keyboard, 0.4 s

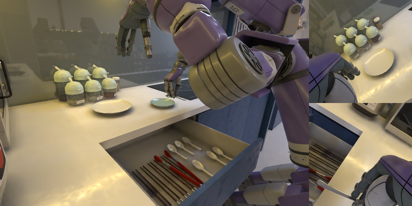R 103 239 818, 6 100 -7, -78 1 -62, 2, tips 15 37 125, 24 54 126, 6 55 126, -10 41 62. L -52 24 524, 0 100 0, 64 0 -77, 96, tips 15 12 123, 21 -106 124, 4 -106 125, -13 -107 122. Camera 514, 1 33 94, 100 -2 0

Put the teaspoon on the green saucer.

R> a40 f2 w53 k1 e1 x2
